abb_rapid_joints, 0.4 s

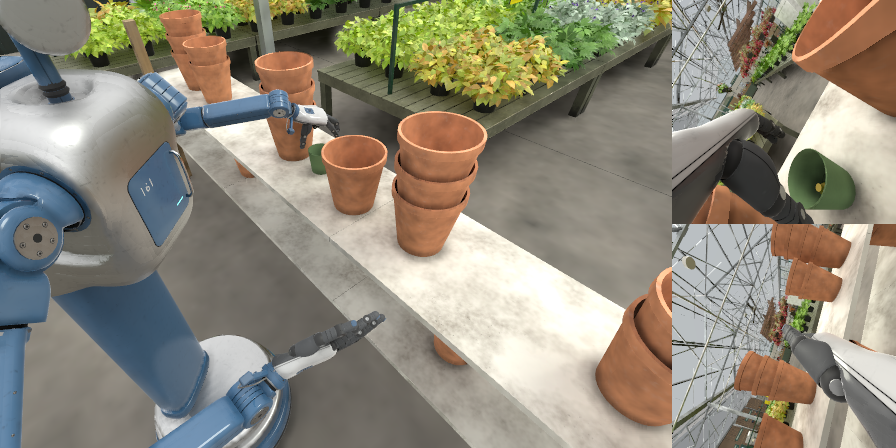R joints 6 54 -51 115 -137 -28 -78, 537 -88 1153, 5 93 35, 99 -2 -10, 40, tips 79 147 105, 38 200 143, 6 218 145, -25 206 138, -55 171 125. L joints -47 44 50 120 30 -57 18, 405 804 1084, 4 35 -93, -91 -38 -18, 136, tips 22 16 175, 34 -149 177, 9 -149 177, -14 -57 94, -30 -55 85. Torso joints 591. Camera 640 -580 1863, -9 73 -68, 99 10 -3
T_ROB_R: MoveAbsJ [6.3,54.2,-51.0,115.4,-136.7,-27.6,-78.0], vmax, fine, tool0;
T_ROB_R: g_MoveTo 40.2;
T_ROB_R: Set_thumb [78.8,147.3,105.2];
T_ROB_R: Set_index [37.6,199.6,142.9];
T_ROB_R: Set_middle [6.2,218.1,145.0];
T_ROB_R: Set_ring [-24.8,205.6,138.0];
T_ROB_R: Set_little [-55.4,171.1,125.5];
T_ROB_L: MoveAbsJ [-47.3,43.6,49.8,119.7,29.8,-56.9,17.7], vmax, fine, tool0;
T_ROB_L: g_MoveTo 136.3;
T_ROB_L: Set_thumb [21.7,15.6,175.1];
T_ROB_L: Set_index [33.6,-148.5,176.9];
T_ROB_L: Set_middle [8.9,-149.1,177.4];
T_ROB_L: Set_ring [-14.2,-56.9,94.0];
T_ROB_L: Set_little [-30.2,-55.3,84.8];
Set_torso [591.0];

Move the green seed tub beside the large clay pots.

T_ROB_R: g_MoveTo 40.1;
T_ROB_R: Set_thumb [78.4,147.5,105.4];
T_ROB_R: Set_index [38.0,203.3,137.4];
T_ROB_R: Set_ring [-24.9,205.7,137.9];
T_ROB_R: Set_little [-56.2,174.2,120.6];
T_ROB_L: MoveAbsJ [-45.3,41.3,45.0,116.8,25.8,-52.5,17.7], vmax, fine, tool0;
T_ROB_L: Set_thumb [21.8,15.8,175.1];
T_ROB_L: Set_index [33.7,-148.2,177.0];
T_ROB_L: Set_middle [8.9,-149.3,177.4];
T_ROB_L: Set_ring [-14.2,-57.0,94.0];
T_ROB_L: Set_little [-30.6,-55.6,84.6];
